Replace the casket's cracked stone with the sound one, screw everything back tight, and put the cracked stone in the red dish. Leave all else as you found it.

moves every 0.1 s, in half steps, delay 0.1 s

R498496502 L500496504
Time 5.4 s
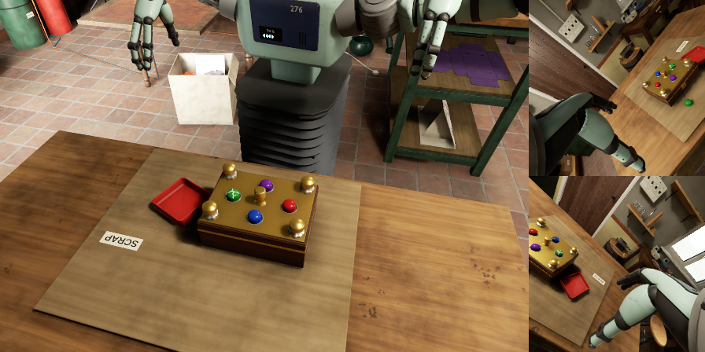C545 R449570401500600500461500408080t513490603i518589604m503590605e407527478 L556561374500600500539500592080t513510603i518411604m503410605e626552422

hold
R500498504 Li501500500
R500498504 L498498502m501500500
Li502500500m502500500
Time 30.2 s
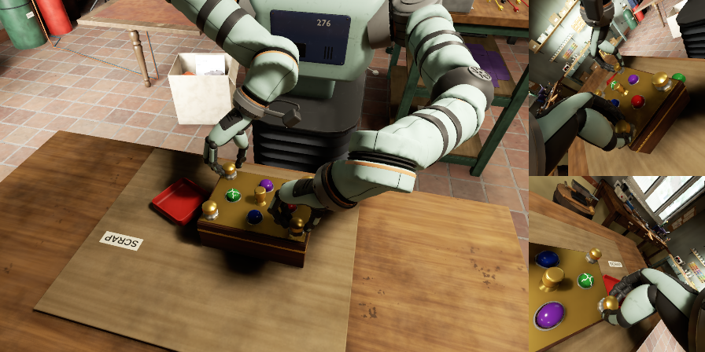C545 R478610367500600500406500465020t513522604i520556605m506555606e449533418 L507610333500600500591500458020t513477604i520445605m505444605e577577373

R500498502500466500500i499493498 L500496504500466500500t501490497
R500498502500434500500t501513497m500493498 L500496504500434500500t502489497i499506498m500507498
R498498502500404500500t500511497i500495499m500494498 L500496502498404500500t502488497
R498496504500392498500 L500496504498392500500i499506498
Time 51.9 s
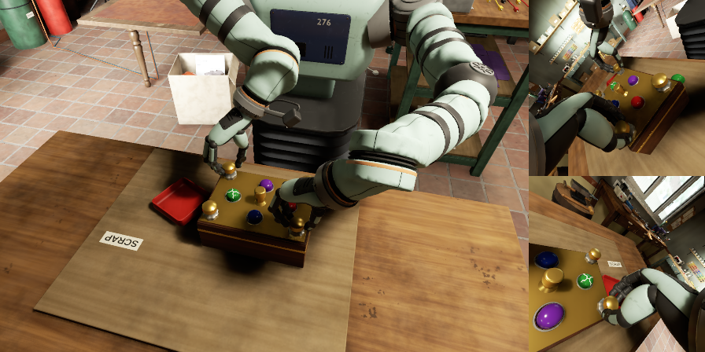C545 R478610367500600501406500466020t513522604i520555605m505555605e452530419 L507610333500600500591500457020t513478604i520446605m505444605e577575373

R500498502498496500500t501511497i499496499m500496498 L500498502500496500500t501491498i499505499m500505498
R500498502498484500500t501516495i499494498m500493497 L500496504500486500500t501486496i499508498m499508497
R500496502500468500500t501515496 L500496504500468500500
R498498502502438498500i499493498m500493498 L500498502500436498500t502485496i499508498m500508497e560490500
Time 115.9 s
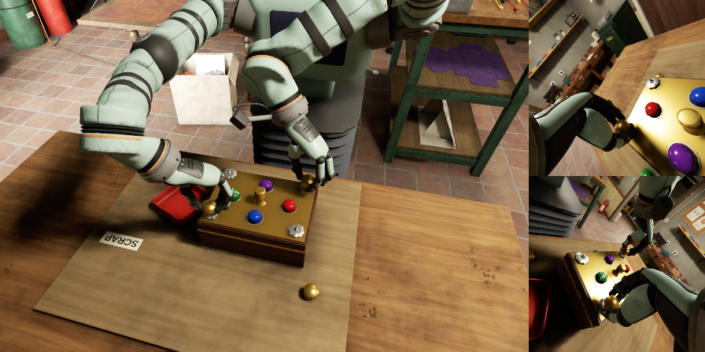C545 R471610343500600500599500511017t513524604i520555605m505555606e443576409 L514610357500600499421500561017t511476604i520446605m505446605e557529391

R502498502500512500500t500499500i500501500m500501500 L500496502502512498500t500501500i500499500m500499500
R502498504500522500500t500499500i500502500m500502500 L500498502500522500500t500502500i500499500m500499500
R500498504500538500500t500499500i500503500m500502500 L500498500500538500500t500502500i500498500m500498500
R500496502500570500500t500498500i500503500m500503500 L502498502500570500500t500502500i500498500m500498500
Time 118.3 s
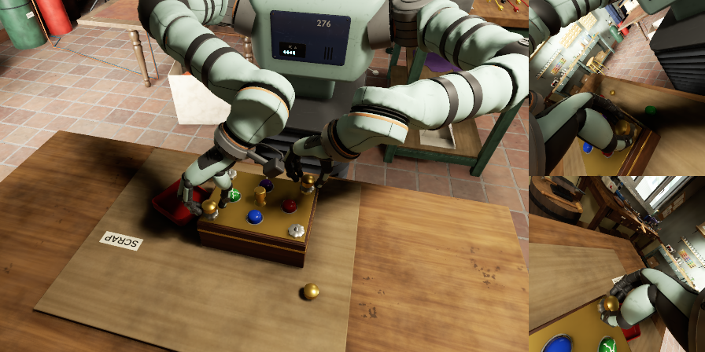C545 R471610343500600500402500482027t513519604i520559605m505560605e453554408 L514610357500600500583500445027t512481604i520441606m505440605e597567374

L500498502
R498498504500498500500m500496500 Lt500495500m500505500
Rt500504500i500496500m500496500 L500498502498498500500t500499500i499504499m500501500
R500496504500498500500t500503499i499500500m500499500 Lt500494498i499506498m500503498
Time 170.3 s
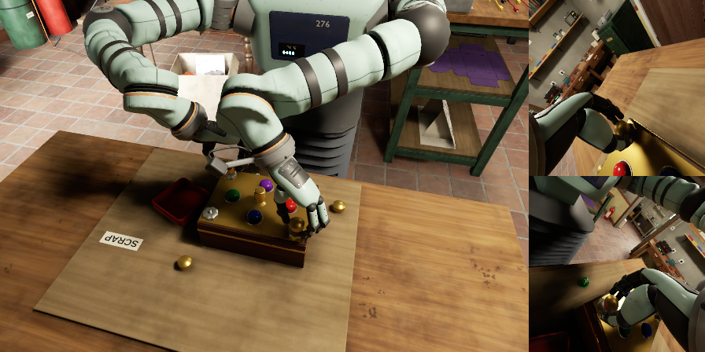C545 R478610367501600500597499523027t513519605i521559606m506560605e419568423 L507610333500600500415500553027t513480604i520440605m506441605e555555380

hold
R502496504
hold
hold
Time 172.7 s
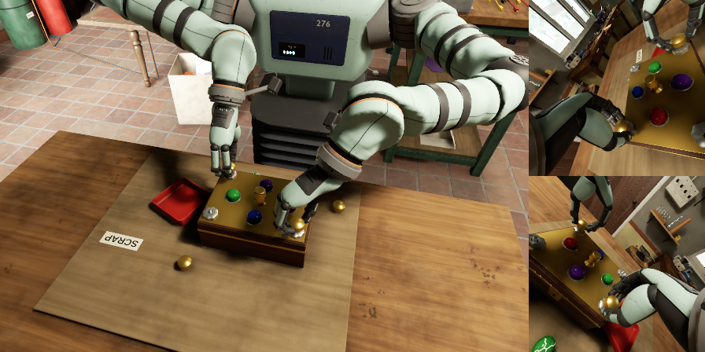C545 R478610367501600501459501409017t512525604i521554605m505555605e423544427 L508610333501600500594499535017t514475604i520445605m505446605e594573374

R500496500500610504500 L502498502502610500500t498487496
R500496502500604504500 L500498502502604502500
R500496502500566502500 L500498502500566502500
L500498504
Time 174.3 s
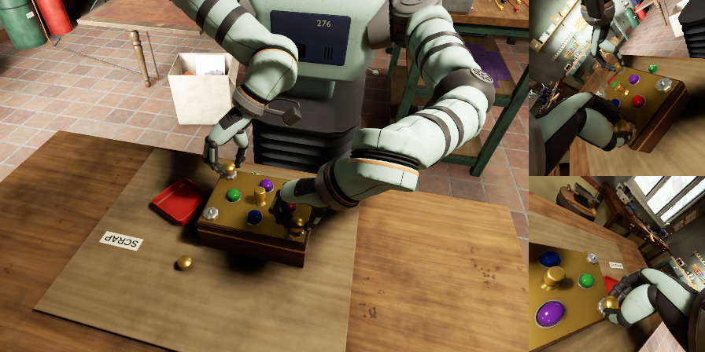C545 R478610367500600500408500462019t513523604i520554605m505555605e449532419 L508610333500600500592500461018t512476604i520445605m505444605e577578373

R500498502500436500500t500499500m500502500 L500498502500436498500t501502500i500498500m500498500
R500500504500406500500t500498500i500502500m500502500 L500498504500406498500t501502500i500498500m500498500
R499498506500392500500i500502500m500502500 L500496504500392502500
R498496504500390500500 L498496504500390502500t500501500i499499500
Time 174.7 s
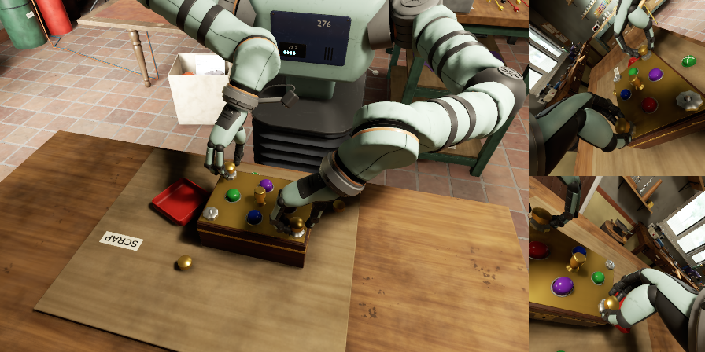C545 R478610367500600500441500419023t513521604i521557605m505557605e436537422 L508610333502600500599498516024t513478604i521442605m505442605e589577373

R498498504500390498500i500502500 L498496504500392502500
R496498502500390498500m500501500 L498496504500392502500t500501500m500499500
R498498502500390498500t500499500 L498496502498390500500
R500498502500388498500 L498496502498388500500t500502500
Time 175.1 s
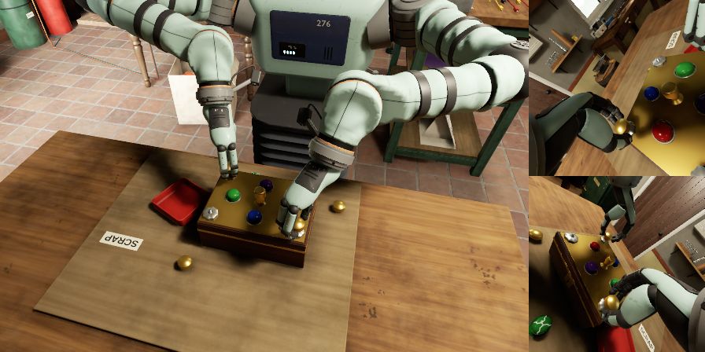C545 R478610368499600501530501405026t513520604i521559605m505559605e413552434 L508610333500600501547499588025t513479604i520441605m505441605e591565374

R500498500500390498500 L500496502500388500500
R500496498500390498500 L502496502500390500500
R502496500500390498500i499501500 L500496502500390498500
R502498502500390498500 L500496502500388498500
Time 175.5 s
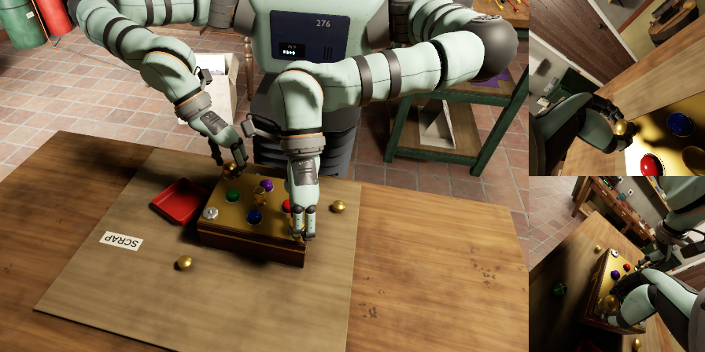C545 R478610367499600501586501448026t513520604i521559605m505559605e410560434 L508610333499600500476499597027t513480604i520441605m505441605e578558374

R502498502500390498500 L500496502500388498500
R504496502500396498500 L500494504500398498500
R506496501500436500500 L501492506500438500500
R504498504500478502500 L503494506500478500500
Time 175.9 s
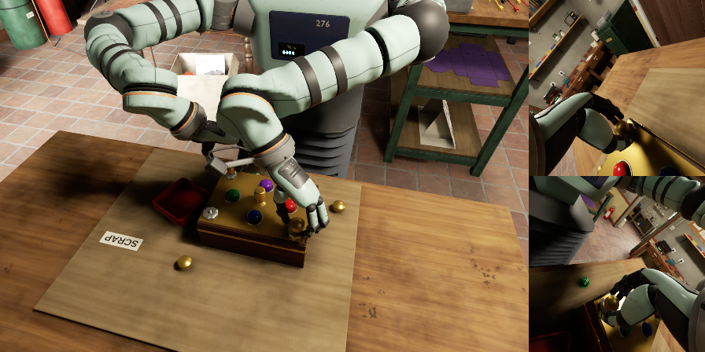C545 R478610367501600500597499523027t513520604i520560605m505559605e419570423 L507610333500600500415500553027t513480604i520441605m505441605e554553380

R504496504 L504496504
hold
hold
R500498502500500500500
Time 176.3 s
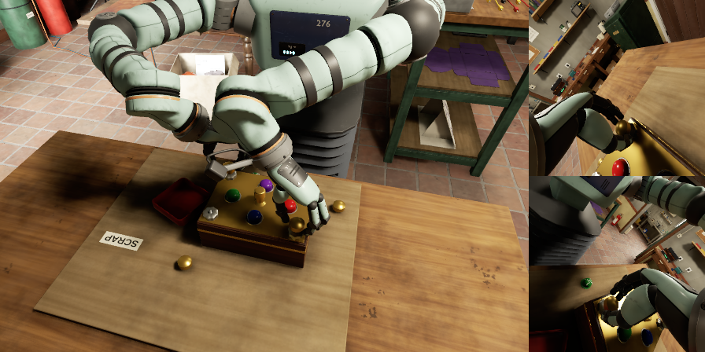C545 R478610367500600500596500527027t513520604i520560605m505559605e421570421 L507610333500600500413500549027t513480604i520441605m505441605e551554382

hold
Rt500504500i500496500m500496500 Lt500496501i500504501m500505500
hold
R504498502500502500500t500504500i500495500 Li500504500m500505500
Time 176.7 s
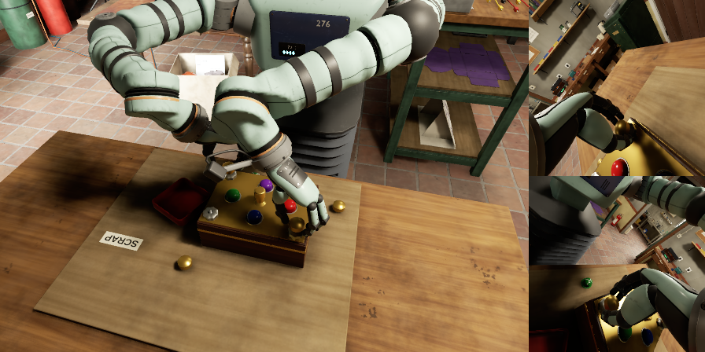C545 R478610367500600500596500527024t513521604i520558605m505557605e421570422 L507610333500600500413500550024t513479604i520442606m505443605e551554382

R502498502t500504500i500495500m500501500 L502498504498502500500m500501499
Rt500502500i500499500m500499500 Lt500493498i500504499m500503499
R502498502500502500500t500508498i500497499m500496499 L502498502500502500500t501487496i499506498m500506498
R502498502500510500500t501514496i499494498m500493498e496494504 L502498502500510500500t501483494i499508497m500508497
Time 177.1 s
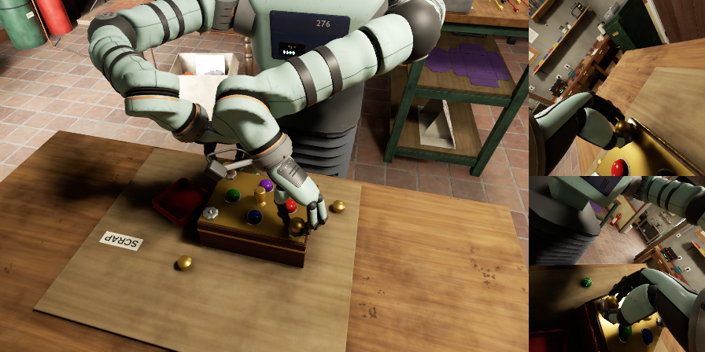C545 R478610367500600500597500526020t513523605i520556606m505556605e421570422 L507610333500600499414501550019t513477605i520445605m505445605e551554381

R502496502500524500500t501513496m500495498 L502496504500524500500t501489497i499505499m500505498
R502496502500550502500t501514496i499493498m500494498 L504496504500550500500t500491497
R502498504500582502500m500493498 L504498502502582502500
R502498504498604500500t502514496 L504498502502602502500t500490497
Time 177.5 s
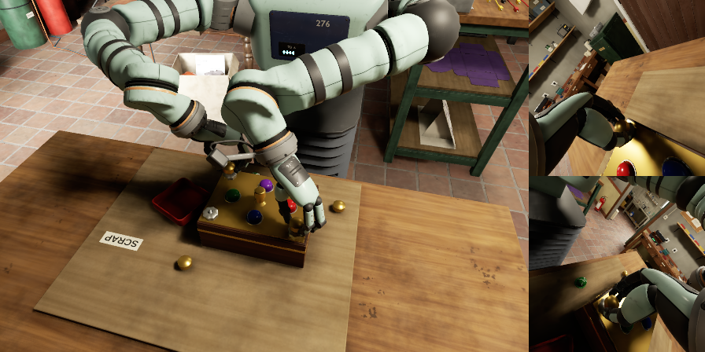C545 R478610367499600501600501497018t513525604i520555605m505555605e417568425 L507610333501600500432501573018t514476604i520445605m505445605e557553379

R502496502498610500500t502515496i499492498 L504498502500608500500t500488497i499506498m500506498
R500498502498608500500t503515495 L504498502500610500500t500486496i499507498
R500498502500606500500m500492497e508432515 L504498502500608502500t500485496m500507498
R502498502500606500500 L504498502500606502500
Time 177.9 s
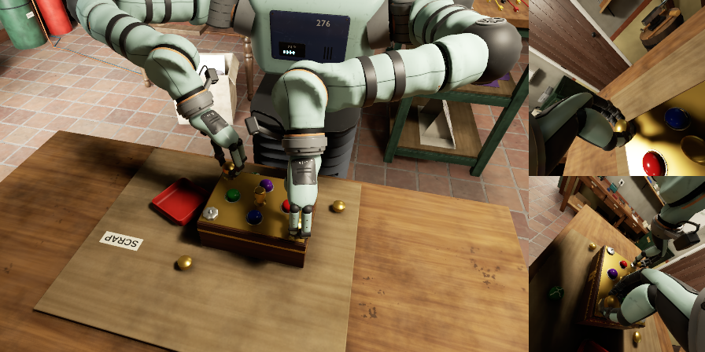C545 R478610367499600500566501425017t513525604i520555605m505555605e410558435 L507610333501600500506500600018t514476604i520445605m505445605e579559374

R502498502500608500500 L504498502500608500500t499486496m500507497
R502498502498610500500 L502498502502610500500
R500498502498610502500 L502498502502610500500
R500496502500610502500 L502498500500608502500
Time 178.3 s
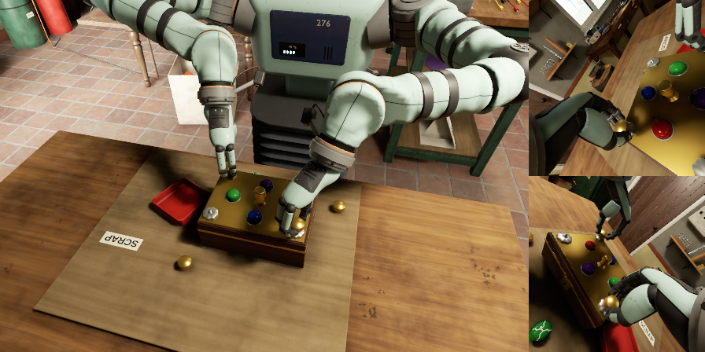C545 R478610367501600501491501400017t513525604i520555605m506555605e417546432 L507610333501600500577499563017t514475604i520445605m505445605e594569374

R500496502500610502500 L502498500502608502500
R500498500500610504500 L502498500502610500500
R500498500500612504500 L500498502502612500500
R500496502500590502500 L500498502502590502500
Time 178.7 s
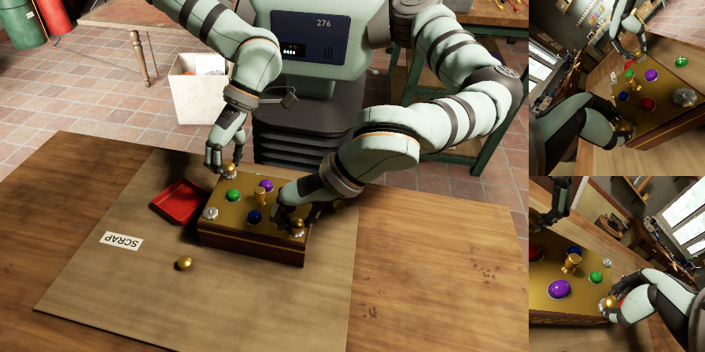C545 R478610367501600500420501440017t513524604i520554605m506554605e438535422 L508610333501600499599499486017t514475604i520445606m505445605e588577373

R500496502500546502500 L500498504500546502500
L498498504500514500500i499509497
hold
hold
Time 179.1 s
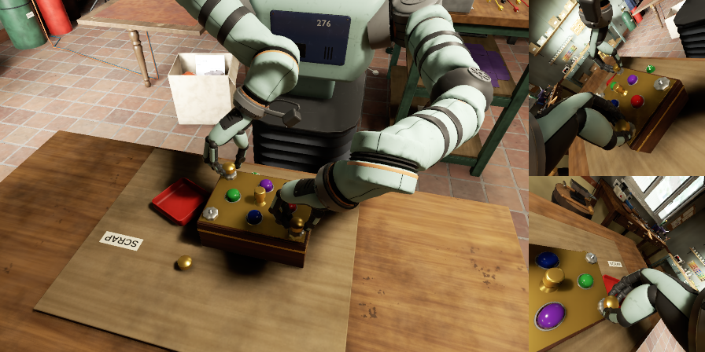C545 R478610367500600500406500467017t513524604i520554605m506554605e451531419 L508610333499600500590500456017t514475604i520445605m505445605e576577373

Lt499489497i499507498m500506498
Lt498492497i499505498m500505498
Rt502513496i499494498m499495498 Lt499493498i499504499m500504499
R500496502500496500500t501505499i499498499m500498499 L500498504500496500500t500497499i500502499m500502499
R500496502500492500500t500499500i500501500m500501500 L500496504500490500500t501500500i500499500m500499500
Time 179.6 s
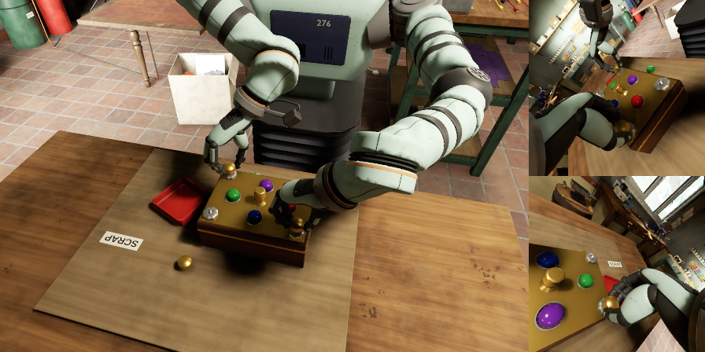C545 R478610367500600500406500465018t513524604i520554605m505555605e451531419 L508610333500600500590500457018t513476604i520445605m505445605e577577373

R498496502500484500500i500501500 L500496502500482500500t500501500
R498496504500470500500t500498500i500502500m500502500 L500498504500470500500t500501500i500498500m500498500
R500498504500438500500t500498500i500502500m500502500 L500498504500440498500t500502500i500498500m500498500
R500498504500408500500t500498500i500503500m500503500 L502498502500408498500t500502500i500497500m500497500
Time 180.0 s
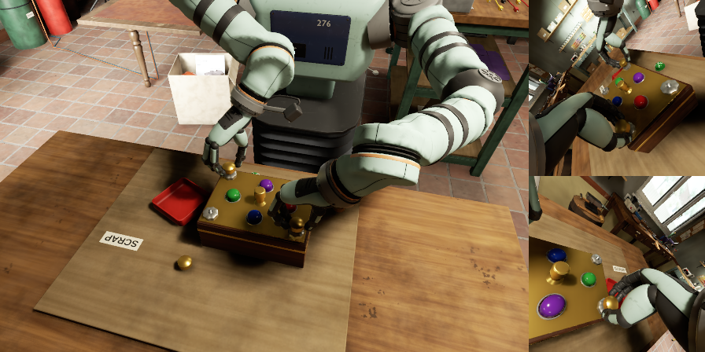C545 R478610367500600500414500449022t513522604i520556605m505557605e447532420 L508610333500600500597500476022t513478604i520443605m505443605e581578373

R498498504500394498500t500498500 L500496504498394500500i500497500
R498498504500390498500i500502500 L499496506498390502500
R498498502500390500500 L498496504500390502500
R496498502500390500500 L498496502500392502500t500501500
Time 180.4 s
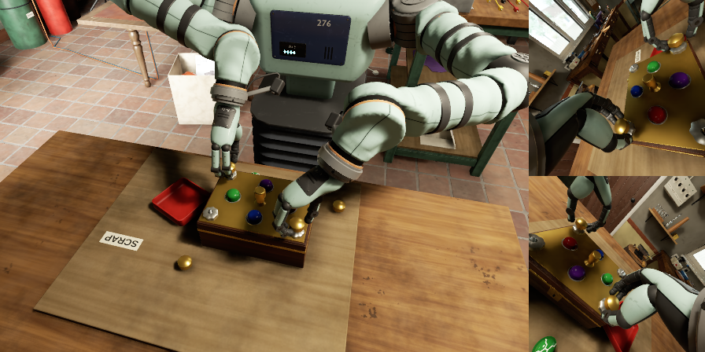C545 R478610368500600501477501403026t513520604i520559605m505559605e425542427 L508610333501600500585499552026t513479604i521440605m505441605e595573374

R498498502500392498500t500499500 L498496500500392502500t500502500i500501500
R498498500500394498500m500501500 L500496502498394502500
R500498500500396498500 L500496502498394500500
R500496500500396498500 L500496500500394498500e404454507
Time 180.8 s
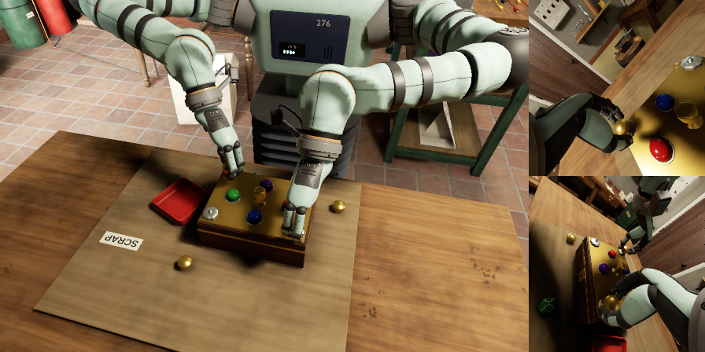C545 R478610368498600501554501416027t513519604i520559605m505559605e412553435 L508610333499600500522500598027t513481604i521441605m505441605e588563374

R502496500500394498500 L500496500500392498500
R502498500502390498500 L500496502500390498500
R502498502502388498500 L502496502500390500500
R504496502500390498500 L502494502500390500500
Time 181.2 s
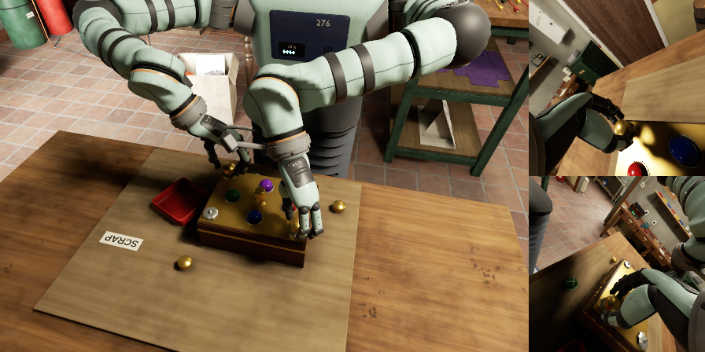C545 R477610367499600501598501482028t513519604i520559605m505560605e413565430 L507611333500600500444500583027t513481604i521441605m505441605e567554376

R506496501498424500500 L500494504500422500500
R506496501500468500500 L501494506500468500500
R504496504 L503494508
hold
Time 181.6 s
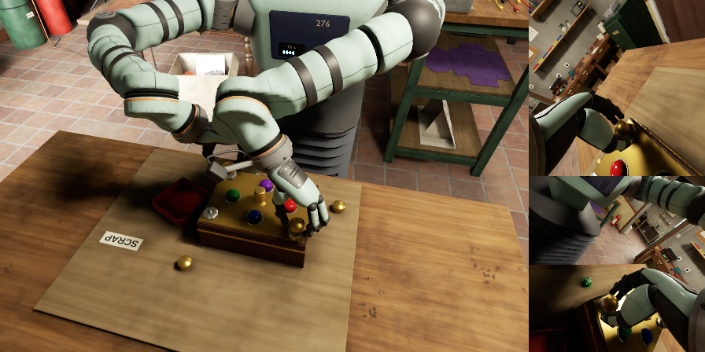C545 R478610367501600500596499527028t513519604i520559605m505560605e421569422 L507610333500600500413500549028t513481604i521441605m505441605e551553382

hold
hold
hold
R504498502 L502500500
